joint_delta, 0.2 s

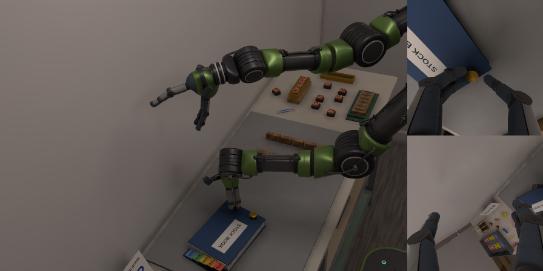R joints -48 65 38 -26 -21 -158, 717 423 481, 56 40 -73, -54 -49 -69, 126, tips 0 -75 145, 12 74 147, -12 74 146. L joints 16 25 62 36 -75 106, 628 324 73, -4 3 -100, 61 -79 -5, 30, tips 0 24 145, 12 -24 146, -12 -23 146. Torso joints 782. Base. Camera 97 1275 1243, 42 -65 -63, -88 -47 -10

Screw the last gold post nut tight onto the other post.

R500501499499501501500t500500500i500500500m500500500 L477449575365667855499t500499500i500500500m500501500 B500500500
